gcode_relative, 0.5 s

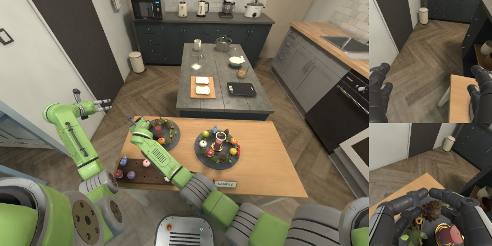R 597 300 984, 74 39 -55, 62 -71 33, 0, tips 18 -10 144, 18 5 142, -18 23 146, -18 -23 147. L 630 521 1089, 80 15 -58, 18 -98 0, 126, tips 18 74 147, 18 -74 147, -18 -74 147, -18 74 147. Base. Head 3 50. Camera 111 8 1600, 63 3 -77, 5 -100 0

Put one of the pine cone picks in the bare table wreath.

T1 G91 G1 X2.7 Y1.3 Z-32.3 A0.0 B-0.1 C-0.5 S0.0
